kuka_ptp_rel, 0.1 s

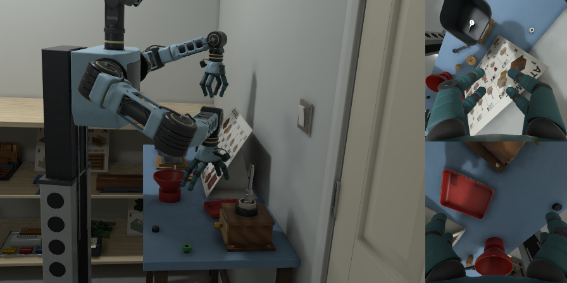R joints 67 32 -87 113 -110 88 32, 372 -54 120, -3 3 -100, -67 -74 0, 112, tips 19 -83 121, 19 83 120, -19 83 120, -19 -83 121. L joints 134 94 -114 113 -84 110 66, 362 437 336, 0 0 -100, 71 70 0, 37, tips 19 26 131, 19 -26 131, -19 -26 131, -19 26 132. Torso joints 766. Base. Camera 434 -1475 653, -3 96 -27, 100 5 6

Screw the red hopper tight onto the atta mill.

R: PTP_REL {A1 0.01, A2 0.03, A3 -0.02, A4 0.29, A5 -0.08, A6 0.07, A7 0.26}
L: PTP_REL {A1 0.10, A2 0.33, A3 0.14, A4 0.26, A5 -0.05, A6 0.21, A7 -0.02}
L: GRIP(36.3)
SET_base({forward -8.2, left -1.0, turn_left 1.93})
